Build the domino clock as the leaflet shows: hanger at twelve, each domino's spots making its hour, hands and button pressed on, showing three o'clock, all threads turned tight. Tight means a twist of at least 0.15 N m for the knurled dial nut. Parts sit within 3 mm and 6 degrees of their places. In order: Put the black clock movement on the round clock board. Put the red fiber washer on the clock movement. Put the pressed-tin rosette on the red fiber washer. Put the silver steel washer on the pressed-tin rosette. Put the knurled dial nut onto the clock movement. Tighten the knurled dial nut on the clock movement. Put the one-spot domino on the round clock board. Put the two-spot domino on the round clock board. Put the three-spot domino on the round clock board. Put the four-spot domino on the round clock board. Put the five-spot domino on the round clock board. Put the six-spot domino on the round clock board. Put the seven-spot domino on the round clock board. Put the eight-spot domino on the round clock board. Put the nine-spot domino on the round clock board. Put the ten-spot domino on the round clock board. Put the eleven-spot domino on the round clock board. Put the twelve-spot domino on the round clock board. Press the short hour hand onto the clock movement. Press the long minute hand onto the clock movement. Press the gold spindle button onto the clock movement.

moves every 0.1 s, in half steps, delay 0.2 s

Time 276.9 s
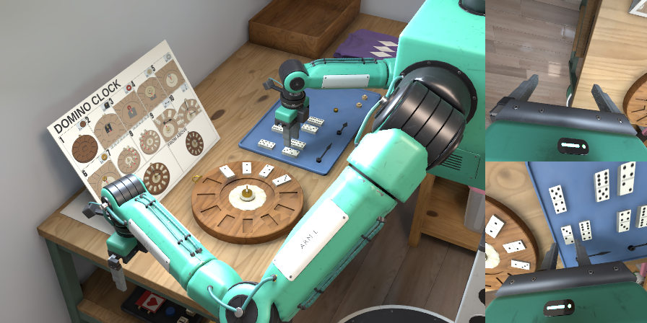C539 R529774606500600500554500584034e621723617 L439761475500600500549500587110e503710408

hold
R502502499
hold
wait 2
R502502499
R500508500
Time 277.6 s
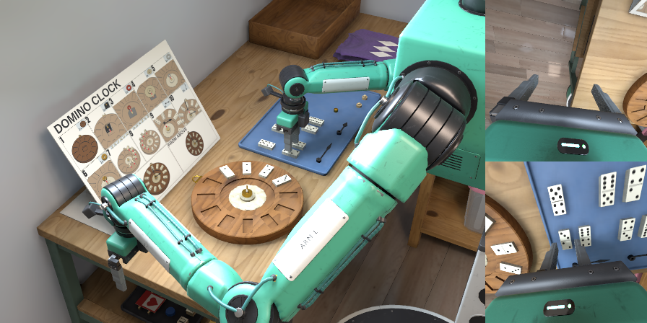C539 R529778606500600500549500587034e622723617 L439761475500600500549500587110e503710408

R500518500
R501526502
R503522501
R503512501
R502504499
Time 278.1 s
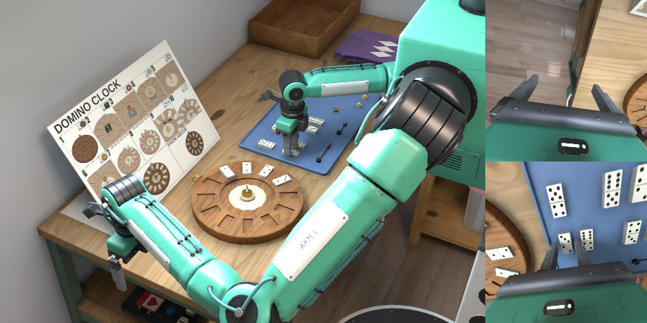C539 R529783607501600500549500587034e622724616 L439761475500600500549500587110e503710408

R502502499500498500481
hold
hold
hold
R503496501
